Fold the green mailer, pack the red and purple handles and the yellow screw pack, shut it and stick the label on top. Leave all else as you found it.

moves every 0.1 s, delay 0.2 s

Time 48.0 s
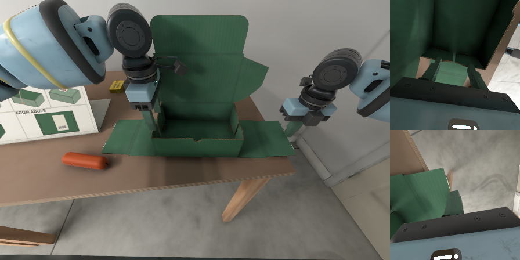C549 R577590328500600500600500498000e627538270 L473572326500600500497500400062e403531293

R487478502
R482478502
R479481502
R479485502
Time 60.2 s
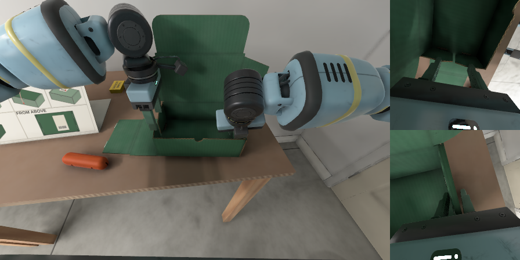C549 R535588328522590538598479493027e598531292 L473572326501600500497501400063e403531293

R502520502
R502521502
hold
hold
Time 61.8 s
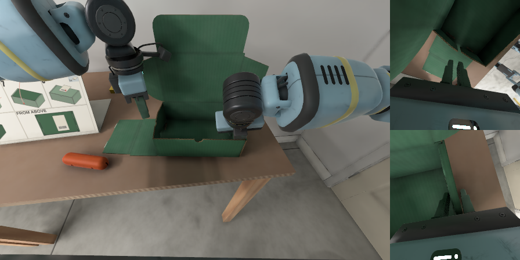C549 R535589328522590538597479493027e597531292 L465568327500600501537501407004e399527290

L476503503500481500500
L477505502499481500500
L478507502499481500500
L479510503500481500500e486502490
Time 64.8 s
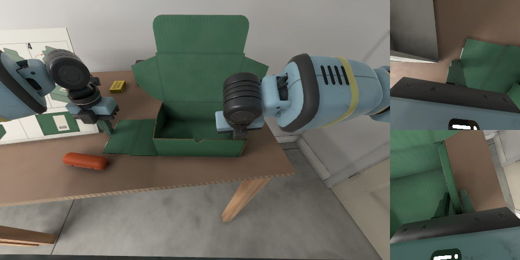C549 R535589328522589539597478493027e597531292 L430591330499600500600501497000e377538274

L511479501
L515477501
L520478501
L522481501
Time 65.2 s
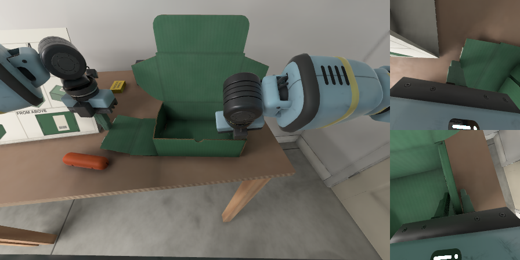C549 R535589328522589539597479493027e598531292 L431584330499600501600501497000e378536275

L523485501e511490510
L519491501e510492507
L507497501
L493500501
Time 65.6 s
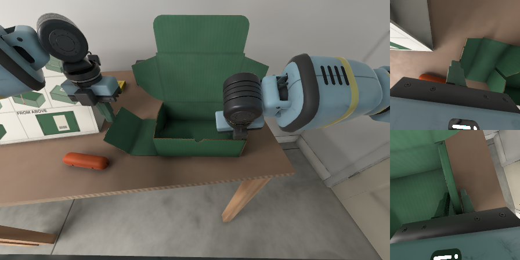C549 R535589329522589539597479493027e597531292 L438575330499600501600501497000e382532279

L481504501
L475511501
L476519501
L481523501
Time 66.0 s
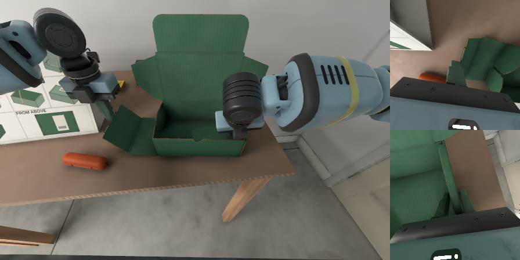C549 R535589328522589539597479493027e597531292 L437575330500600501600500496000e381531277

L489526501
L495526501
L498522501e498505498
L500516501
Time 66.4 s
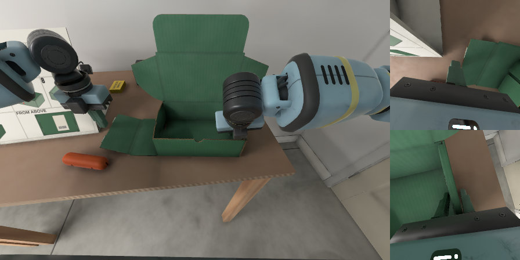C549 R535589328522589539597478493027e597531292 L429584330500600501600500496000e376536273

L505505501
L509495501
L513485501
L515480501
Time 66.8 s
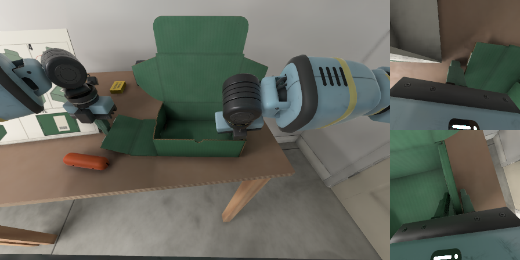C549 R535590329522589539597478493027e597531292 L429591331500600501600500496000e376538273

L521482501
L526489500
L530502500
L531518500e514503513
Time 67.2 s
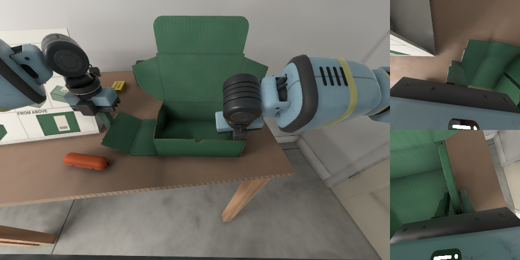C549 R535590329522589539597478493027e597531292 L434583331499600501600501497000e379535277

L524525500499500500500
L515519500
L511517500
L508514500
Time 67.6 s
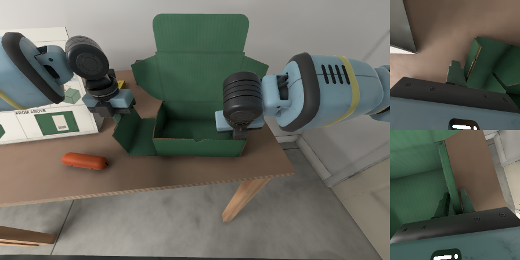C549 R535589328522589539597479493027e597531292 L445586330499600501600501497000e385535281

L507509501
L507503501
L507497501
L506492501
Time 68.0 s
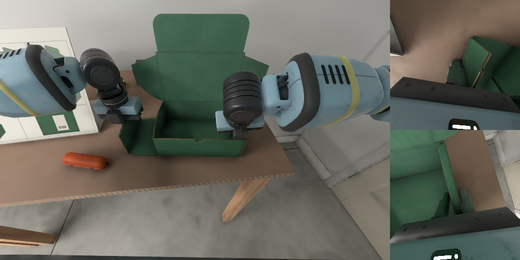C549 R535589328523589539597478493027e598531292 L449591330499600501600501497000e387537283

L507487501
L508484501
L510480500
L513477500
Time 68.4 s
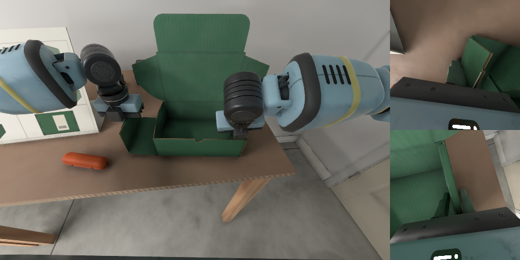C549 R535589328522589539597479493027e598531292 L450588330499600501600501497000e388536284

L515475501
L518474501501500499500e511485506
L520475501507500499500e507483502
L520476501513500499500
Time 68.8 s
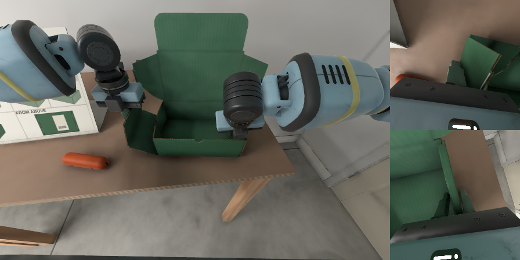C549 R535589328522589539597479493027e598531292 L454579330499600501600501497000e391532286

L522479500516500499500
L525481500517500499500
L528488500516500499500
L528494500515500499500
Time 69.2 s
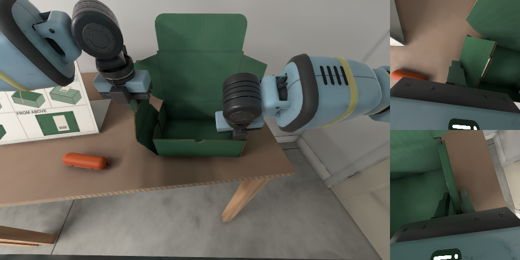C549 R535589328523589539597478493027e597531292 L462570330500599517600500497000e393527286

L522498500512500499500
L514500501508501500500
L507501501
hold
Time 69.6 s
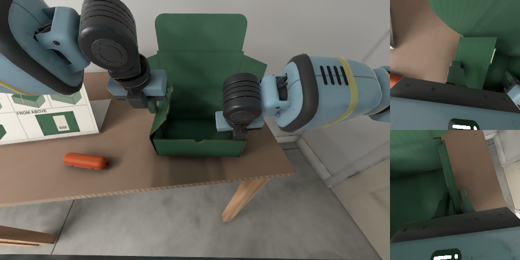C549 R535589328522589539597479493027e597531292 L473566329501592538600500497000e398524289

hold
hold
L500500501500500499540
L500500501500500499540
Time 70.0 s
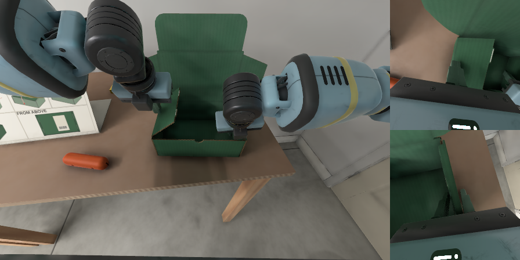C549 R535589328522589539597479493027e597531292 L475566329501591541600501496000e399524289

L500501501500500500540
L500501501500500500540
L501501501499500500535
hold
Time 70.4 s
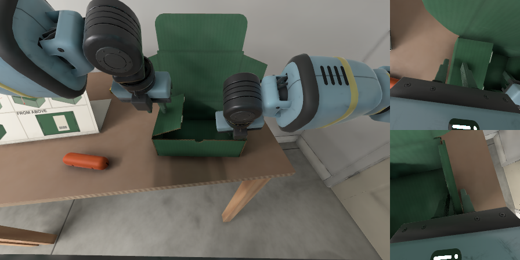C549 R535589328522589539597479493027e597531292 L475566330501591541600500497037e399524289

L500501501500500500500
hold
L500504501
L500510501e500501500
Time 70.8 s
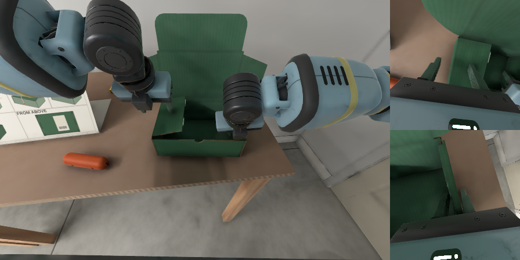C549 R535589328522589539597479493027e597531292 L475566330501591541600500497065e399524289

L501515502
L502517502
L506514502
L512511502500499500500
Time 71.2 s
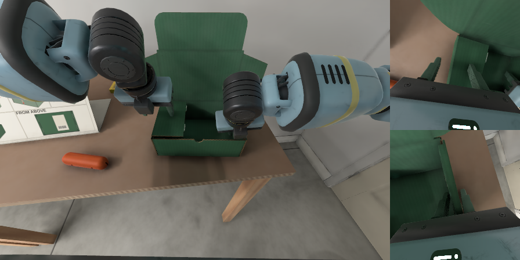C549 R535589328522589539597478493027e597531292 L475569330502591541600500496065e399524289

L513510502
L509512501
L502514501499500501491
L498516501
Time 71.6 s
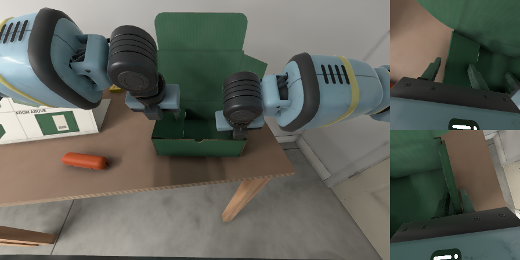C549 R535589328522589539597479493027e597531292 L479574330501591541600500497065e402526291

L495516501500500500483
L492516501
L492516501500499502487e497503499
L492514501500498506500
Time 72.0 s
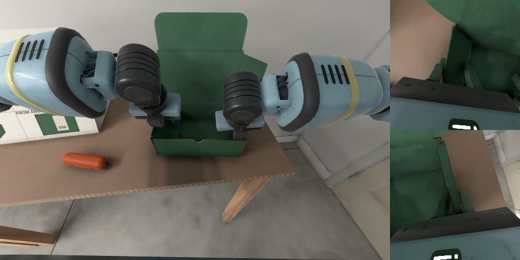C549 R535589328523589539597478493027e597531292 L478580330501591541600500497046e402530292

L491509501500498510495
L489509501499497514500
L489506501499497514493
L490505501499497511500
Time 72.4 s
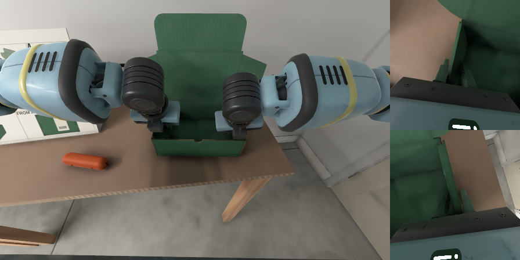C549 R535589329523589539597478493027e597531292 L476583330492591542600509499029e403530292

L491505502499498508500
R501506502501500500497 L492504502
R501506502501500500496 L493504502499498505493
R501506501501500499509
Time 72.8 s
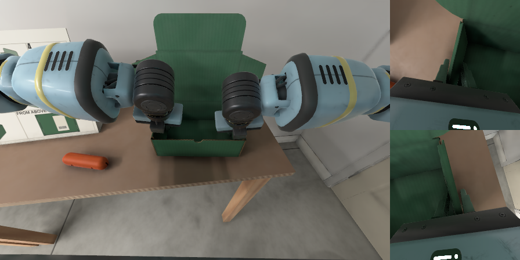C549 R534589329522589539597479493027e597531292 L474583330482589541598519501028e407528294

hold
hold
hold
hold
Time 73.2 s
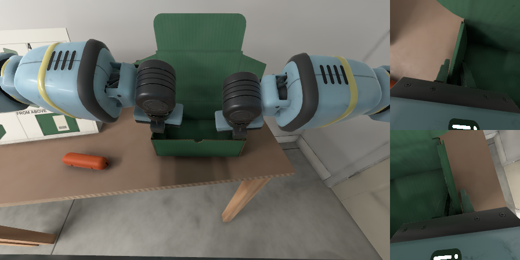C549 R534589328522590539597479493026e597531292 L474584330481589540598520502026e408528294

hold
hold
hold
hold
